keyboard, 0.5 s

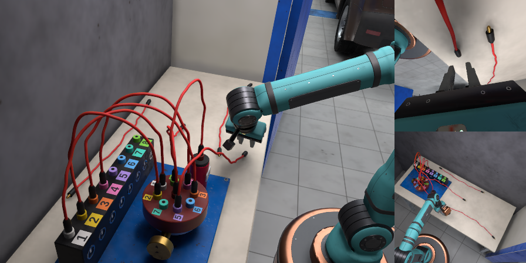R 205 640 900, 22 85 48, -91 0 42, 27. Base. Camera 704, 4 56 83, 100 -7 0

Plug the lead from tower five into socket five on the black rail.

> f19 x3
